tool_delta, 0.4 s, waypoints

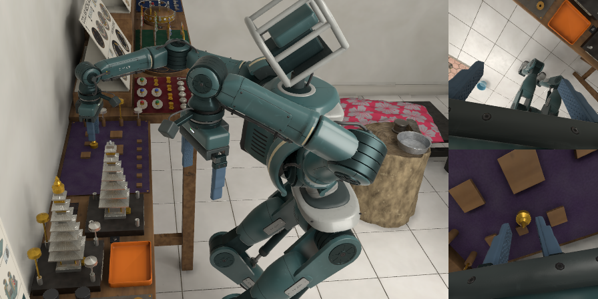R -368 872 1386, 0 100 0, -5 0 -100, 37. L -11 586 796, -2 100 -3, -50 2 87, 110. Base. Camera 923, 3 55 84, 100 -6 0

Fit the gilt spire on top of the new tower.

R496500536 L500500500 B500500500
